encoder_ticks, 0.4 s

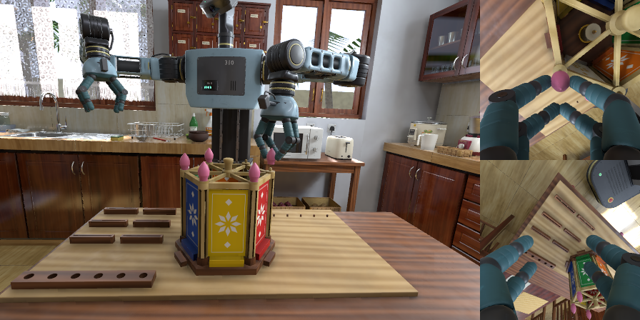R joints 84 69 -73 115 -86 91 81, 444 -257 343, 10 14 -99, -82 57 0, 60, tips 19 -38 131, 19 38 131, -19 38 131, -19 -38 131. L joints 80 57 -84 102 -97 85 -70, 494 249 250, 6 -3 -100, -42 -91 0, 17, tips 18 17 131, 19 -16 131, -19 -6 128, -19 6 128. Torso joints 819. Base. Camera 1070 273 347, -96 -18 -20, -20 98 4
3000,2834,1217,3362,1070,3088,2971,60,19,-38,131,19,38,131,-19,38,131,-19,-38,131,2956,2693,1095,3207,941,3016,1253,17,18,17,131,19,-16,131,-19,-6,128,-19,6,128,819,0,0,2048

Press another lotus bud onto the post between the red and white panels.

3000,2834,1217,3361,1070,3088,2970,61,19,-39,131,19,39,131,-19,39,130,-19,-39,131,2950,2675,1090,3177,946,3020,1243,1,18,-13,113,19,28,98,-19,26,101,-19,-26,101,819,0,0,2048
